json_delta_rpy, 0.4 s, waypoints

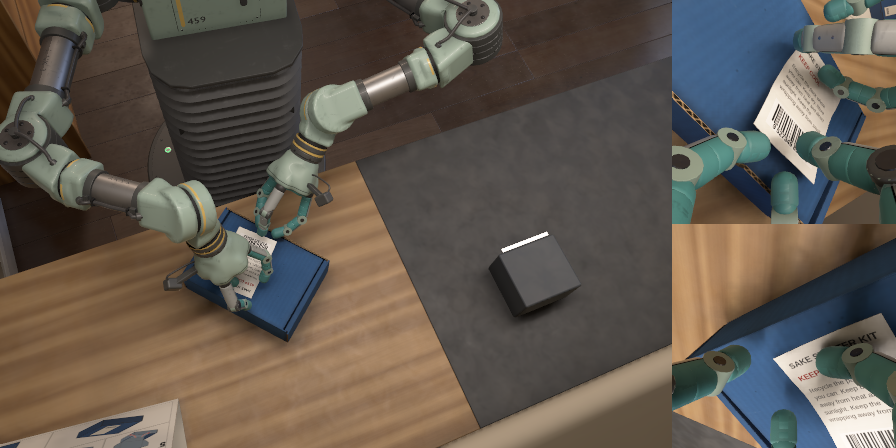R 627 -63 935, 26 27 -93, -95 26 -19, 47, tips 0 -32 147, 26 16 146, -27 16 147. L 528 -3 942, 51 -58 -64, 42 -48 77, 21, tips 0 18 146, 16 -9 146, -17 -9 147. Base. Camera 980 -70 2024, -36 16 -92, 26 96 6

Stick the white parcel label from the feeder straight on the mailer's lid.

{"right": {"position": {"x": 0.1, "y": -0.7, "z": -5.9}, "rotation": {"roll": 0.1, "pitch": 0.1, "yaw": 0.0}, "grip": 0.40, "thumb": {"thumb_x": 0.0, "thumb_y": -0.1, "thumb_z": 0.1}, "index": {"index_x": 13.8, "index_y": 6.1, "index_z": 3.0}, "middle": {"middle_x": 0.2, "middle_y": 0.0, "middle_z": -0.3}}, "left": {"position": {"x": 28.9, "y": 63.2, "z": 37.9}, "rotation": {"roll": 3.7, "pitch": 3.2, "yaw": -5.4}, "grip": 0.14, "index": {"index_x": 0.3, "index_y": -0.5, "index_z": 0.5}, "middle": {"middle_x": 1.0, "middle_y": 0.4, "middle_z": -0.1}}, "base": {"forward": 0.1, "left": 0.0, "turn_left": 0.0}}
